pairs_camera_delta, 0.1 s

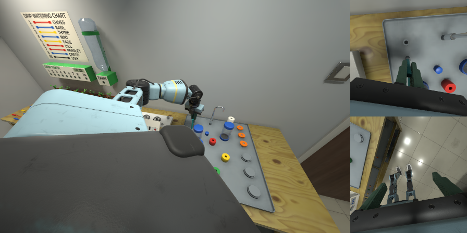R 292 289 57, 0 77 64, 41 58 -71, 110. L 129 8 806, 9 67 73, 84 34 -42, 9. Base. Head 66 39. Camera 608, 0 -77 -63

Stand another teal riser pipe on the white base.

R: position x=+0 y=+0 z=+0 | L: position x=+0 y=-11 z=-9 grip=-3
